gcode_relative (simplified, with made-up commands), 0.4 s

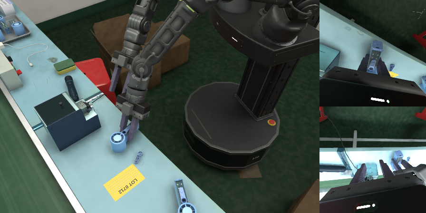R 693 73 82, 51 36 -79, -57 82 0, 46. L 717 236 19, 37 26 -89, -57 82 0, 26. Camera 808 761 746, -26 -62 -74, -92 38 0

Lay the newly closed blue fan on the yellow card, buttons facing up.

T2 G91 G1 X6.5 Y18.3 Z27.3 A0.0 B0.1 C-2.5 S0.5
